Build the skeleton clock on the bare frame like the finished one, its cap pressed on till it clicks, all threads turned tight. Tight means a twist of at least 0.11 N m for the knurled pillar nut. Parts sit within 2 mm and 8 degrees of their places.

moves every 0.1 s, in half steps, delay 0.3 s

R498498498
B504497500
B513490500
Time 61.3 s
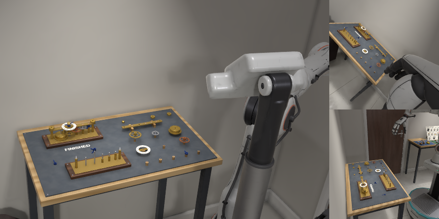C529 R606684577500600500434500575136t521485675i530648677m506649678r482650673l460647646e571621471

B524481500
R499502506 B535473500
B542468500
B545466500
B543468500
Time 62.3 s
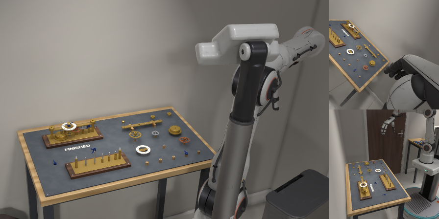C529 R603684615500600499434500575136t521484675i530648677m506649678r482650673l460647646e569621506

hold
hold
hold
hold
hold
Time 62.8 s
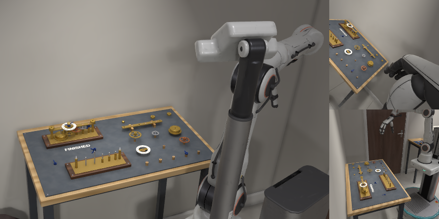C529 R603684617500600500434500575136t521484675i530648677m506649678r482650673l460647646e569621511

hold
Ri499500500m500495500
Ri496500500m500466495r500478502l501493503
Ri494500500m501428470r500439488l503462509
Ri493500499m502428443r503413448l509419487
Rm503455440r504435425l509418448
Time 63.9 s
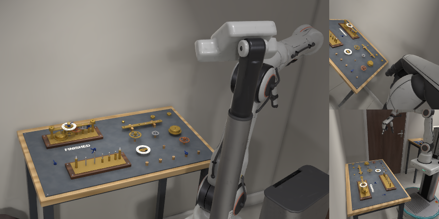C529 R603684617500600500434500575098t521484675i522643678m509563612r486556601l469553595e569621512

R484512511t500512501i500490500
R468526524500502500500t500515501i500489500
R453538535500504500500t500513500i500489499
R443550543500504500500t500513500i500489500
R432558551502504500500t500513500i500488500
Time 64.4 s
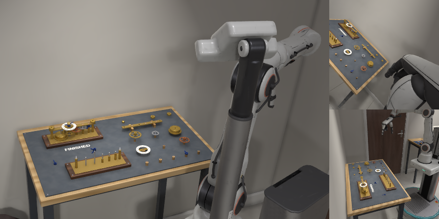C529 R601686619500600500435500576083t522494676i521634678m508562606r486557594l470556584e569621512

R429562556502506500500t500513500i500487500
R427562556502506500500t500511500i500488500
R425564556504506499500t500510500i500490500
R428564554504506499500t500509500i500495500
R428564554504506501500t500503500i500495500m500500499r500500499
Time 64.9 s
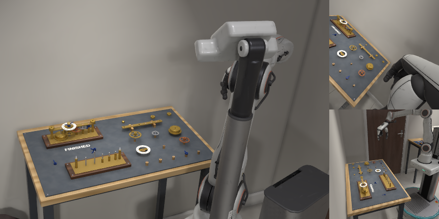C529 R582703634500600498438502579050t522517677i521613678m508562606r486557594l470556584e568622518

R427564556504504501500t500498500i500499500
R428564554504504501500t500499500i500499500
R430564553504506501500t500513498i501488498m500500498r500500498l500500498
R431564555504506499500t500502500i499500500m500500501r500500501l500499500
R429566556504506499500t499500500i500503500m500500501r500500501
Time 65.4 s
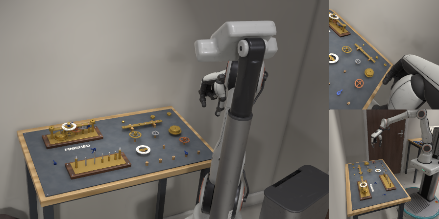C529 R565719648500600498442502581041t522522677i522607678m508562605r486557594l470556584e567624527

R430568551504506501500l501500501
R430570551504506501500t500499500i500502500
R438568548
R445562542504504501500
R459552532504504501500
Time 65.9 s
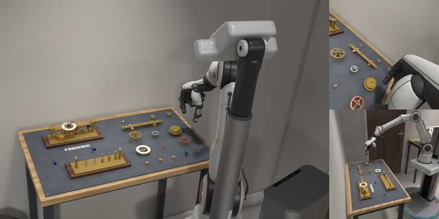C529 R546738662500600498446502584038t521525676i522608678m508562605r486557594l470555584e563631542

R473538519
R487520508502502502500
hold
R500498498
R500498498502500500500
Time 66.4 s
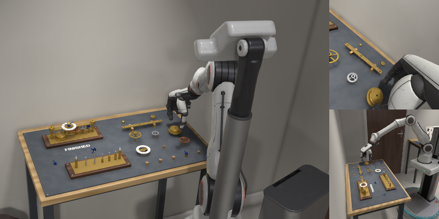C529 R534753672500600498449501586038t521525676i522608678m508562605r486557594l470556584e558639555

R500498498
hold
R504512497
R504528499500502500500
R504536499
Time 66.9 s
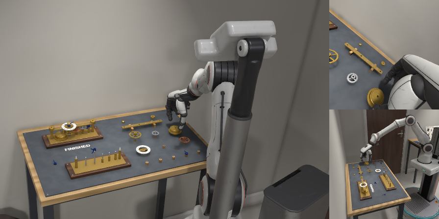C529 R534753672500600499449500586038t521525676i522608678m508562605r486557594l470556584e558639555

R502528498
R502516498
hold
hold
hold
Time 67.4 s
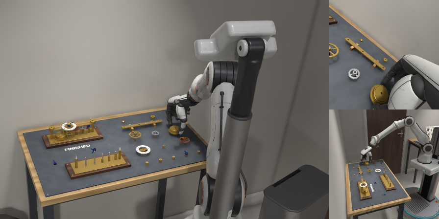C529 R535760672500600499450501586038t521525676i522608678m508562605r486557594l470556584e558642557

hold
hold
R499496494
hold
R499496496
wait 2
Rt500505500i500496500
hold
Rt500505500i500496500
Rt500504500i500496500
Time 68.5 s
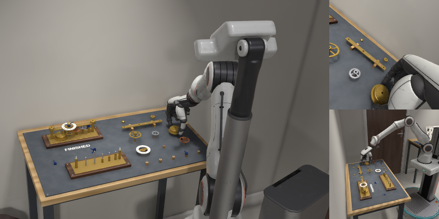C529 R534760671500600499450501586038t521525676i522608678m508562605r486557594l470556584e558642557

Rt500504500i500496500
Ri499496500
Rt500498500i499496500
Ri499496500
Ri500495500
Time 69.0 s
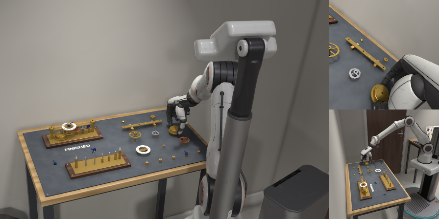C529 R534760671500600499450501586029t521532676i522602678m509562605r486557594l470556584e558642557

Rt500501500i500498500
Rt501507499i501495499m500500498r500500498l500500499
Rt501512499i501491498m500500495r500500496l500500496
Rt501512498i501489497r500500496l501500496
Rt500512498i501488497m500500495r500500496l501501496
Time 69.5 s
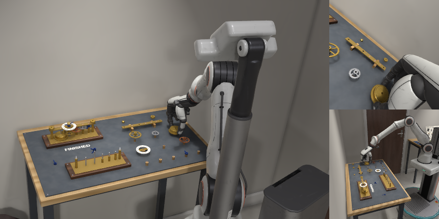C529 R534760671500600499450501586027t521531676i522598678m509561605r486557594l470556584e558642557

Rt500512498m500500496r500500496l501501496
Rm500500496r500500496
Rm500500496r500501496l500501497
R502494498m500500496r500501496l500501497
R502486498m500500496r500501496l500501497
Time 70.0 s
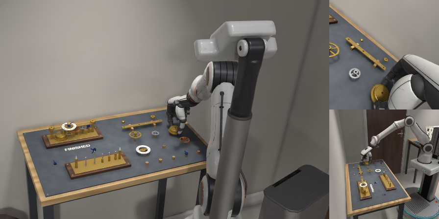C529 R534760671500600499450501586025t521534676i522597678m509562598r486557588l470557578e558642557

R499472496m500501496r500501496l500501497
R495458493
R483448485m500502498r499502498l500501498
R463452466
R444458449
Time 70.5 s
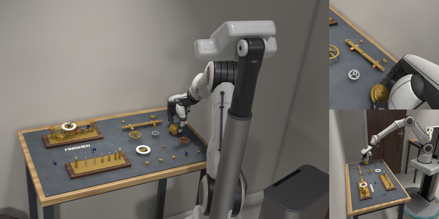C529 R534755671500600499450500586025t521534677i521597678m509562591r486558581l469558573e558640555

R432462439m500500499r500502499
R427464436
R425466432
R425470432
R425472432
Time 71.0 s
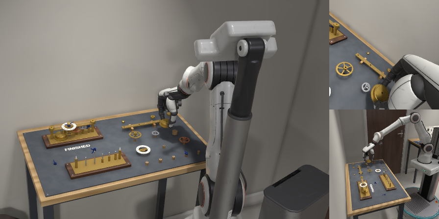C529 R521745660500600500450500587026t521534677i521597678m509564589r486560580l469559572e555633545

R422474431
R423476433
R425478434
R423480433
R422482431
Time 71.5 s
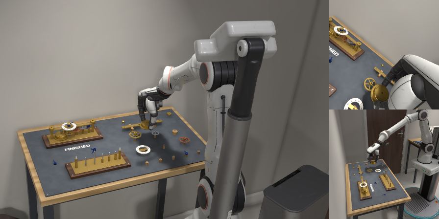C529 R498737640500600500450500587026t521534677i521597678m509564589r486561579l469559572e550625527

R422482431
R423484433
R420488431
R422494431
R425496432
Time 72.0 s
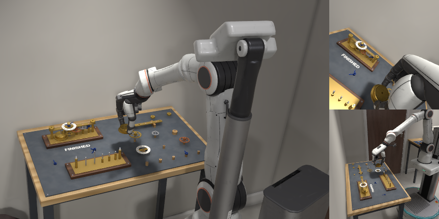C529 R479733623500600500450500586026t521534677i521597678m509564589r486561579l469559572e548623519

R425500434
R425510436
R432520441
R447528453
R463534466
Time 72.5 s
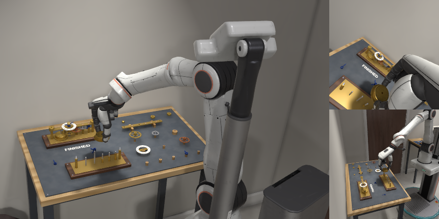C529 R456734603500600500450500586026t521534677i521597678m509564589r486561579l469559572e544622514

R482534481
R494528491
hold
hold
R504496499
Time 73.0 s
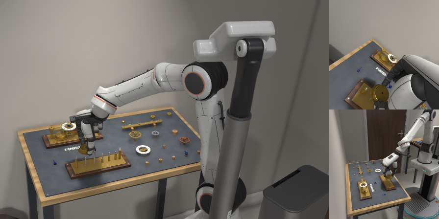C529 R446742595500600499450501586026t521534677i521597678m509564589r486561579l469559572e538624516

hold
R502500500
R500504502
R500506502
R500506502
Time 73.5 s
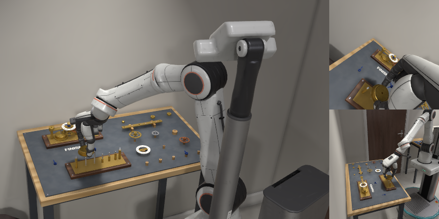C529 R446743595500600499450501586026t521534677i521597678m509564589r486561579l469559572e538624516

R500506502500500502500
R502508500
R504508499
R502508500
R502508500
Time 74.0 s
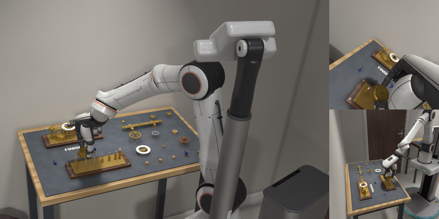C529 R446745595499600499449500586025t521534677i521597678m509564589r486561579l469559572e537625517

R504508497
R504508497
R502508500
R502508500
R502508500
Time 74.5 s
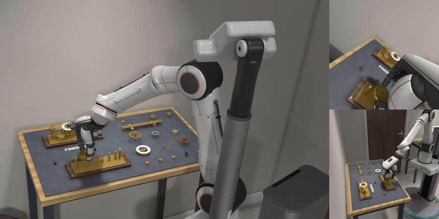C529 R446748595499600499449500586026t521534677i521597678m509564589r486561579l469559572e535625518

R502508500
R502506500
R502506500
R502508500
R502510500
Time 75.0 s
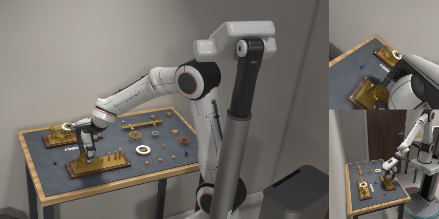C529 R446751595499600499449500586025t521534677i521597678m509564589r486561579l469559572e534626519

R502508498
R502506500
R502506500
R502508500
R502508498
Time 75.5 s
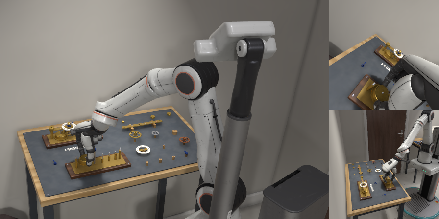C529 R446754595500600499449501586025t521534677i521597678m509564589r486561579l469559572e533626520

R502508500
R502508500
R502510500
R502508498
R502504500
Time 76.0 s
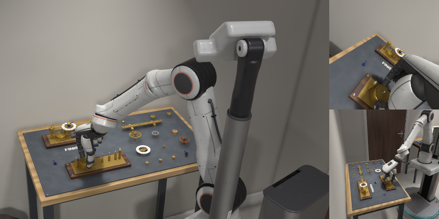C529 R446757595499600499449501586026t521534677i521597678m509564589r486561579l469559572e531627521

R502502500
hold
hold
R502496500t501510498i501491499
R502492500t500504499i500497499
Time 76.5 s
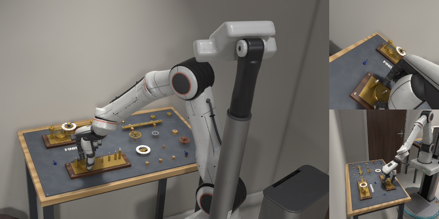C529 R446759595499600499449500586026t521534677i521597678m509564589r486561579l469559572e530628522

R502478500t500499500i500501500
R502462500t500499500
R510442508t500498500i500502500
R522434522500498498500t500495500i500506500m500499505r500499502l500499502
R540436544500496500500t500493500i500509500m500498510r500497509l501497507
R556448563500496500500m500497511r500499507l501498505
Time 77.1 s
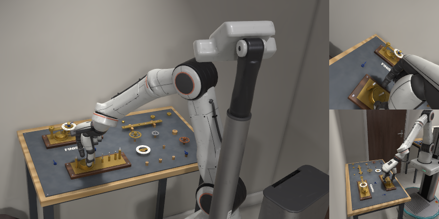C529 R446752596499600499450500586027t521532676i521598678m509564589r486561579l469559572e534626519

R564468576498496500500t501497500m500500509r500499504l501498508
R567482579m500501506r500500503
R569494581500496500500m500501504l501499505
R569498581502496500500r500500503
R571506581r500500503l500500502
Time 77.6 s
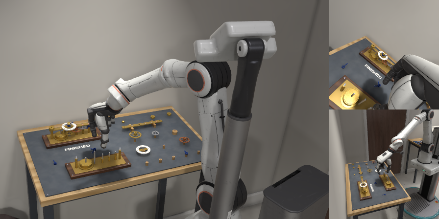C529 R460740613499600499447501585038t521526676i521607678m509562603r486558588l470556581e541624520

R569512579502498498500m500500501
R567516577502496500500r500499502l500500501
R564520576502496500500r500499502
R561528570502496500500
R551530558
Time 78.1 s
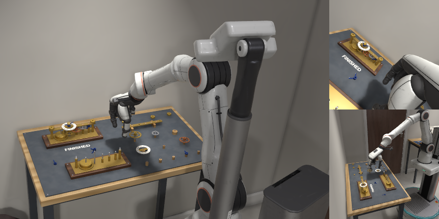C529 R478742636499600499444501583038t522525676i521607678m509562605r486558592l469555584e543627531

R538530542
R522524522
R509514506
hold
hold
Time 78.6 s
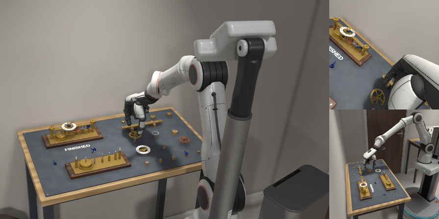C529 R490750650499600498442501582038t522525676i521607678m509562605r486557593l469555585e544632542

R500514498
R500530498
R502534498
R502522498
R502510498
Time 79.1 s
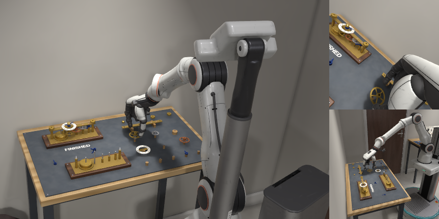C529 R490754650500600499443501582038t522525676i521607678m509562605r486557593l470555585e543634545

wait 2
Rt500503500i500498500
R502500500t500505500i500496500
Rt500505500
Rt500505500i500496500
Rt500504500i500496500
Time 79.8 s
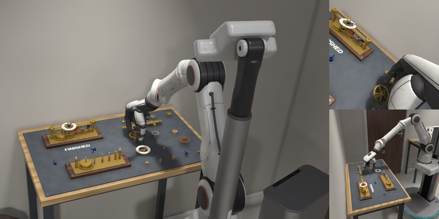C529 R490758650500600499443500582037t522526676i521607678m509562605r486557593l470555585e543635546

Rt500504500
Rt500499500i500496500
Ri500496500
Rt500503500i500498500
Rt500508499i500496499m500500496r500500497l501501497
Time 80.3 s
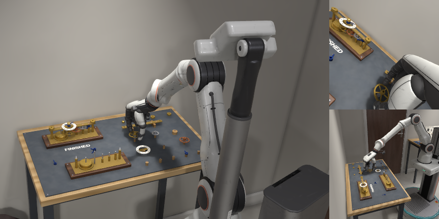C529 R491758650500600499443500582028t521532677i522602678m509562605r486557593l470555585e543635546

Rt500510499i500495499m500499495r500500496l501501496
Ri500493499r500500496
Ri501493499m500500495r499500496l501501496
Rm500500495r499500496
Rr500501496l501501497
